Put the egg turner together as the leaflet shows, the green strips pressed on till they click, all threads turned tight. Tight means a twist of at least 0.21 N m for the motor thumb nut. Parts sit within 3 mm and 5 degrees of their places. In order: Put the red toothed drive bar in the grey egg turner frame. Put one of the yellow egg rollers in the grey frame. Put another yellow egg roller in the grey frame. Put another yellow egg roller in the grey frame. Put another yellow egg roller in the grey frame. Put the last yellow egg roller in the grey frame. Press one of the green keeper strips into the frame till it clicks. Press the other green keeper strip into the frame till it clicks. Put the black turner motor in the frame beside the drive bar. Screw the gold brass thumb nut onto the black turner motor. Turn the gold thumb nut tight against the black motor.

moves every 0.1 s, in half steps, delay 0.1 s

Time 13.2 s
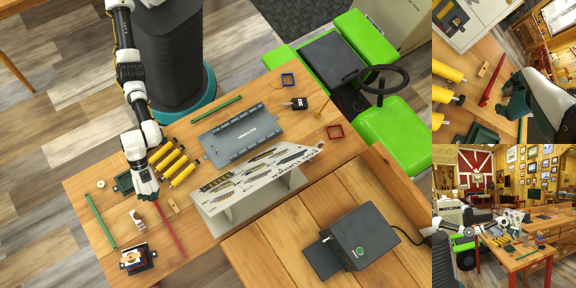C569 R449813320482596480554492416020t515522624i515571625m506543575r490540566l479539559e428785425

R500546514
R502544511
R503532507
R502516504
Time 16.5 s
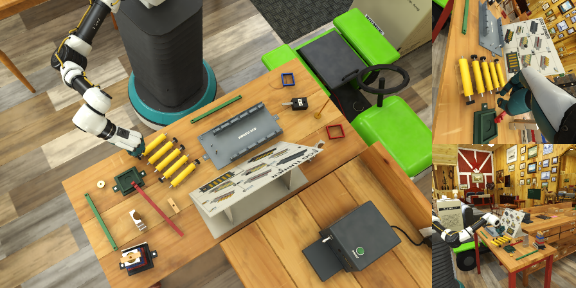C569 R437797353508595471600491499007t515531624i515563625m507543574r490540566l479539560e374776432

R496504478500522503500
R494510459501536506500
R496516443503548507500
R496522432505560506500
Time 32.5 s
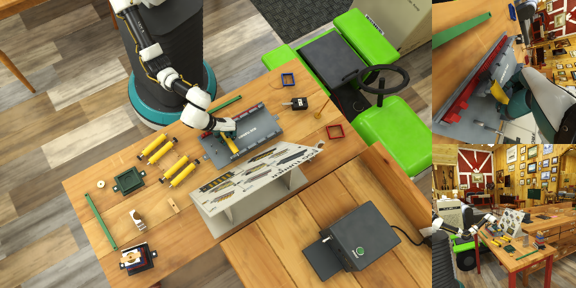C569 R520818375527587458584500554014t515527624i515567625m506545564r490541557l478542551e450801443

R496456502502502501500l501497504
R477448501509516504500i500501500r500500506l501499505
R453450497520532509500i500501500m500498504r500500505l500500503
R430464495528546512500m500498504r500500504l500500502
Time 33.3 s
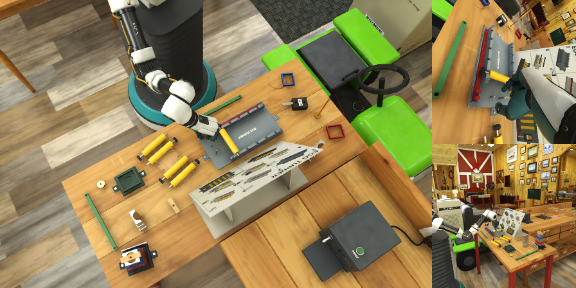C569 R492807374501599489600499500015t515526624i515569625m506543573r490540566l478540558e437800436

R384500502544556496500m500501502
R380502497545556492500l500500501
R383504494542556488500
R383504487541556483500
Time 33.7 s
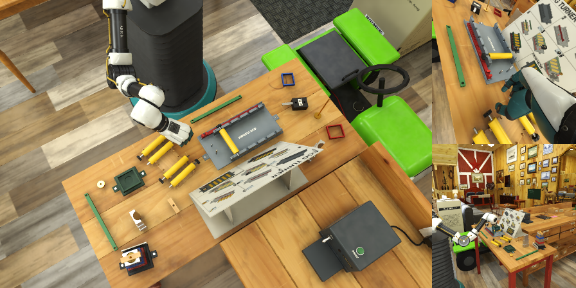C569 R467809374509598519591499459016t515525624i515569625m507543574r490540566l478540559e405798433

R389504484538554480500
R403506481531548480500
R421512484524540483500
R451518490515526486500
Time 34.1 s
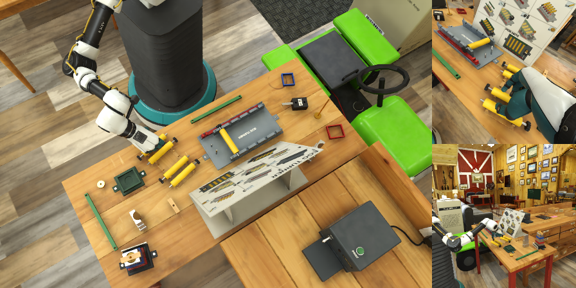C569 R449811370530590533574500432016t515525624i515569625m507543574r490540566l478540559e374783436

R476524496507512493500
R493516500502504497500
hold
hold
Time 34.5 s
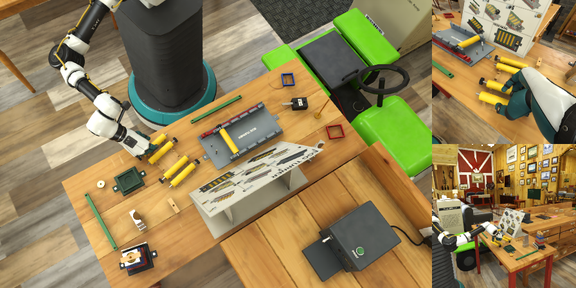C569 R447814369533588533571500430016t515525624i515569625m507543574r490540566l478540559e369780437

hold
R500514503
R500530500502498501500
R500536500
R500530503
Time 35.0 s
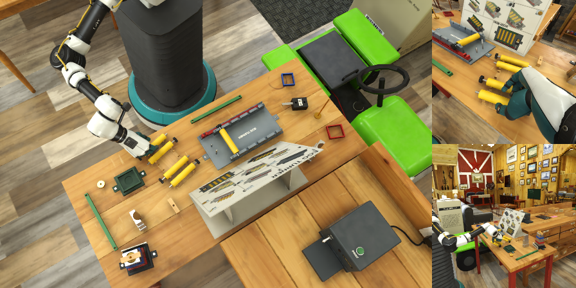C569 R447820369533588534572501431016t515525624i515569625m507543574r490540566l478540559e372784438

R499516504
hold
hold
hold
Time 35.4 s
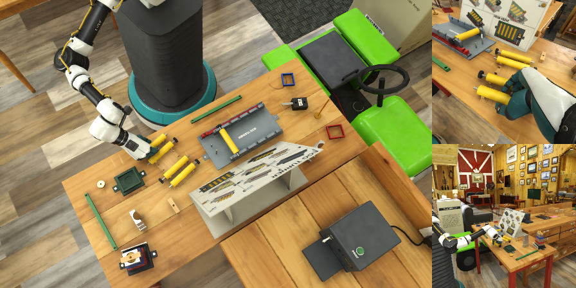C569 R447822369532588534572500431015t515525624i515569625m507543574r490540566l478540559e372785438

Rt500503501i500495500
hold
Rt500504500i500495500
Rt500505500i500495500
Rt500501500i500499500
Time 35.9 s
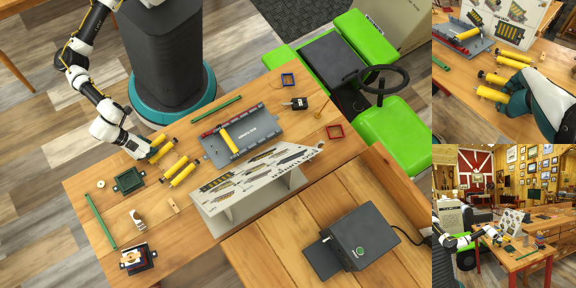C569 R447822369532588534572500431010t515529625i515564626m507543574r490540566l478540559e372785438

R500496503t501506498i501494498m500500499
Rt501511496i502489496m500500497r500500497l501500498
Rt501515495i502486495
R500492503t501514496m500500497r500500497l501501497
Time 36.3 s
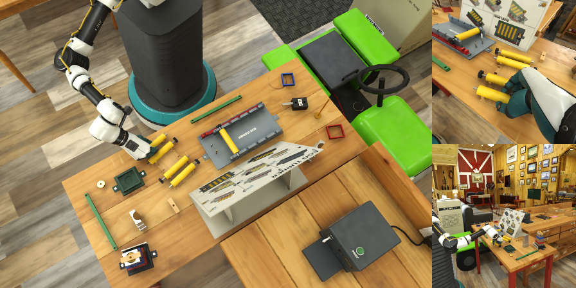C569 R447822369532588534572501431008t515530624i516563625m507544572r490540564l479540558e372785438

R500476503m500500497r500500497
R505456503499504502500m500500497l501500498
R529444501499516502500m500500497r500500497l500500498
R554444499496530502500
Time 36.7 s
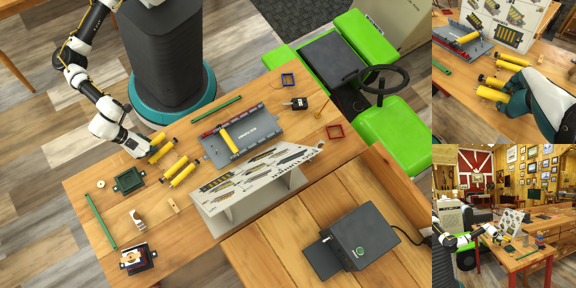C569 R449815369533589532569501427008t515530624i515563625m507544568r490540561l479540555e372783437

R577454498496542502500m500500497r500501497l500500498
R588462496497550505500
R593468496497554505500m500500497r500501497l500501498
R592472501498556503500
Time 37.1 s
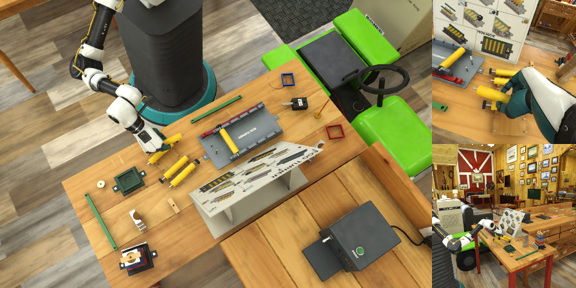C569 R467807367540590518540500408008t515530624i515563625m507544565r490541558l479540553e391800438

R590478504499556502500m500501498r500501498l500501498
R588484510499558502500
R589488516500560500500
R588494520500562500500m500501499r499502499
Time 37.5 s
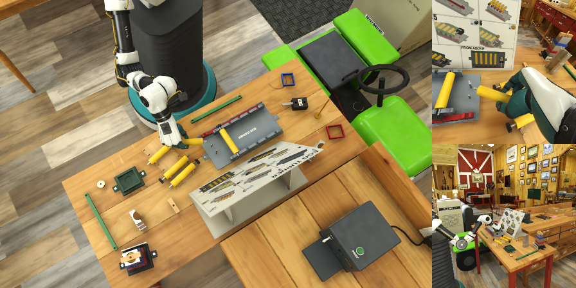C569 R485804367544590500499500400009t515530624i515563625m507545564r490542556l478541551e430812445

R591498524500564500500
R595502532498564499500
R603502538498566499500
R608504541498566499500
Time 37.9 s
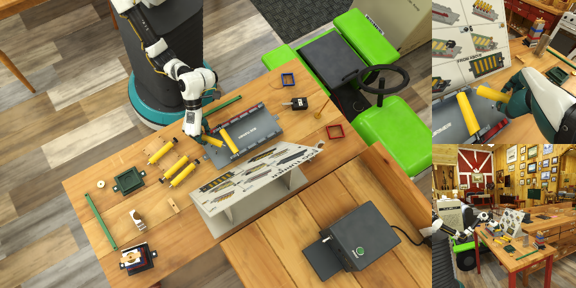C569 R508804373539589477448501415009t515530624i515563625m507545563r490543556l478541551e462807460

R605506541497562500500
R595510539497556500500
R582518533498548499500
R564526527497538498500
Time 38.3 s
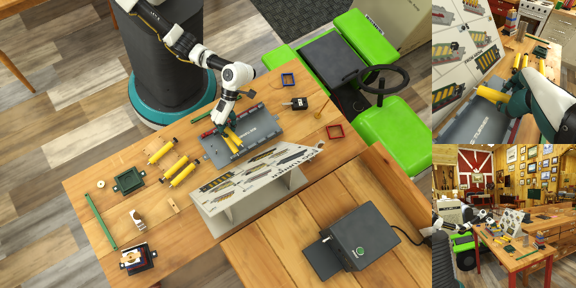C569 R526807380527589462419500441009t515530624i515563625m507545563r490543556l478541551e479793467

R535532517498522499500
R513530509500510500500
R502516504
hold
